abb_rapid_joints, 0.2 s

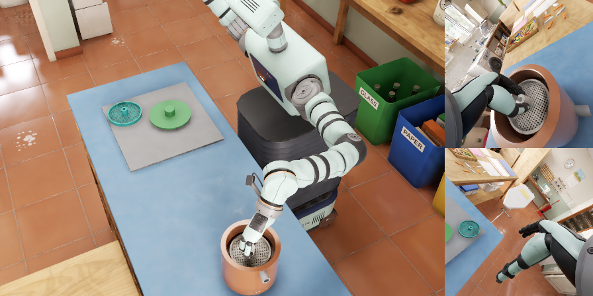R joints 158 71 -75 64 154 -147 87, 502 -276 419, 0 0 -100, 100 0 0, 81, tips 13 -10 103, 18 89 104, 3 90 105. L joints 79 101 -44 71 109 -86 51, 579 605 112, 2 -2 -100, -86 -50 -1, 14, tips 13 -26 104, 18 -53 105, 3 -53 105. Torso joints 105. Base. Camera 922 1114 1126, -32 -61 -73, -88 47 -1
T_ROB_R: MoveAbsJ [157.9,71.0,-74.9,63.8,154.3,-146.6,87.3], vmax, fine, tool0;
T_ROB_R: g_MoveTo 80.6;
T_ROB_R: Set_thumb [12.6,-10.3,103.3];
T_ROB_R: Set_index [17.8,89.0,104.3];
T_ROB_R: Set_middle [3.4,89.6,105.3];
T_ROB_L: MoveAbsJ [79.3,101.0,-44.0,70.8,108.7,-86.5,50.6], vmax, fine, tool0;
T_ROB_L: g_MoveTo 13.9;
T_ROB_L: Set_thumb [12.9,-26.3,104.2];
T_ROB_L: Set_index [18.4,-53.0,105.0];
T_ROB_L: Set_middle [3.5,-52.6,104.6];
Set_torso [104.9];
Set_base [0.0,0.0,0.0];

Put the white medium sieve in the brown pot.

T_ROB_L: MoveAbsJ [75.7,102.1,-44.8,72.8,108.4,-81.5,50.3], vmax, fine, tool0;
T_ROB_L: g_MoveTo 0.1;
T_ROB_L: Set_thumb [14.6,-38.5,100.8];
T_ROB_L: Set_index [17.6,-45.1,102.7];
T_ROB_L: Set_middle [3.8,-48.7,103.0];
